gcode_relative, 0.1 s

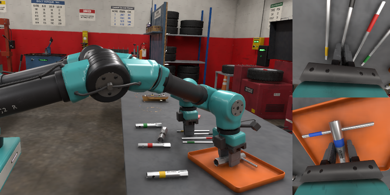R 873 -185 869, 18 4 -98, 21 -98 0, 33. L 847 79 864, 11 -1 -99, -10 -100 0, 7. Camera 414 -835 1233, 25 94 -22, 97 -24 4

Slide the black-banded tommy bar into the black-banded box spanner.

T1 G91 G1 X0.0 Y0.0 Z0.0 A0.0 B0.0 C0.0 S33.2
T2 G91 G1 X0.0 Y0.0 Z0.0 A0.0 B0.0 C0.0 S0.0
